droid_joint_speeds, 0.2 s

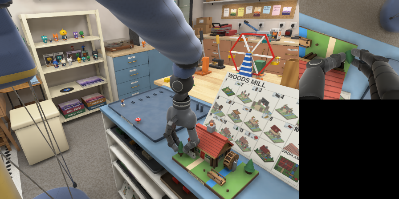R joints 80 94 -111 111 -60 -11 10, 433 -702 64, 1 0 -100, -8 100 0, 12, tips 0 -20 176, 15 14 177, -15 15 177. Torso joints 850. Camera -47 -1036 544, 63 64 -43, 69 -72 -7

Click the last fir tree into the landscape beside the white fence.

[-0.03, -0.02, -0.02, -0.03, 0.05, 0.00, -0.01, 1.00, 0.000, 0.000, 0.000, 0.000, 0.000, 0.000, 0.000, 0.000, 0.000, 0.000]
